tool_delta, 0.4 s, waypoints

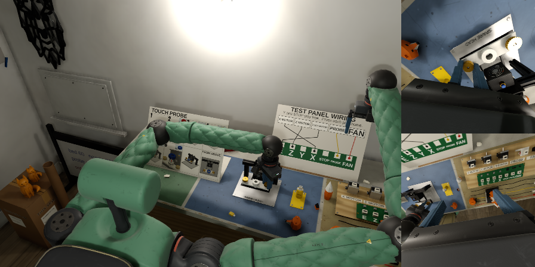R 577 714 927, 0 100 0, 92 0 -39, 110. L 241 984 943, 0 100 0, -41 0 91, 23. Base. Camera 1078, -3 60 80, 100 5 0

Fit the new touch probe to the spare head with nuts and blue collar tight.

R500500500 L501499500501500534513 B500500500
